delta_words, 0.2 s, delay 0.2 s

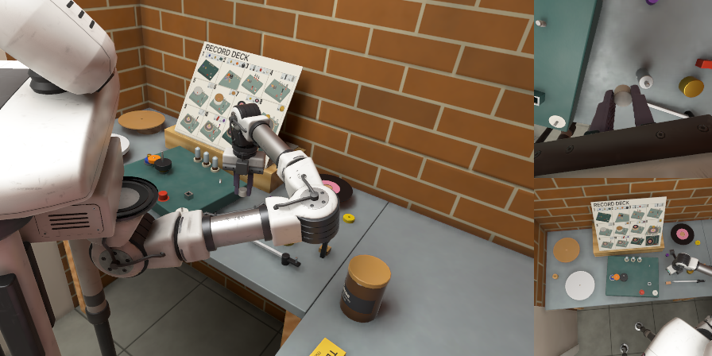R -20 609 914, 1 100 0, 99 -1 -12, 24. Base. Camera 719, 4 52 85, 100 -8 0

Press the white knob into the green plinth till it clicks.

R left 100 up 1 near 25 ccw 6 tipleft 1 close 23
